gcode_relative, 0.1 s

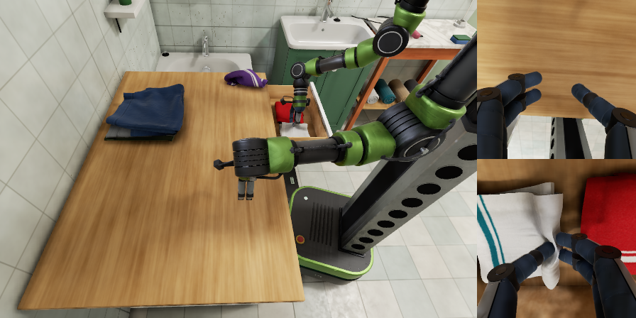R 342 -210 763, -2 6 -100, 31 -95 -7, 1, tips 0 -11 145, 12 8 146, -12 8 147. L 452 327 952, 0 0 -100, 29 -96 0, 36, tips 0 27 146, 12 -26 147, -12 -26 147. Base. Camera 380 705 1564, 15 -60 -78, -96 -28 3

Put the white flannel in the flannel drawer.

T1 G91 G1 X-0.5 Y-0.2 Z0.4 A0.0 B0.0 C0.0 S0.0
T2 G91 G1 X0.0 Y0.0 Z0.0 A0.0 B0.0 C0.0 S36.4
